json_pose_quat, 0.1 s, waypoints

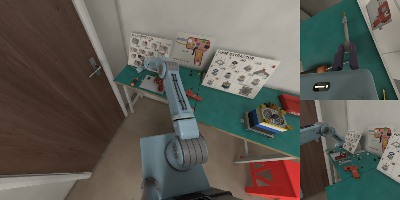R 849 164 54, 54 57 -62, 73 -68 0, 15. Head -9 55. Camera 12 175 688, 57 -9 -82, -15 -99 0
{"arm": {"position": [0.849, 0.164, 0.054], "rotation": [0.171, -0.825, -0.358, -0.401], "gripper": 0.015}, "head": [-0.149, 0.960]}

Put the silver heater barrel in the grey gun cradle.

{"arm": {"position": [0.797, 0.105, 0.062], "rotation": [0.189, -0.811, -0.392, -0.392], "gripper": 0.000}, "head": [-0.162, 0.960]}
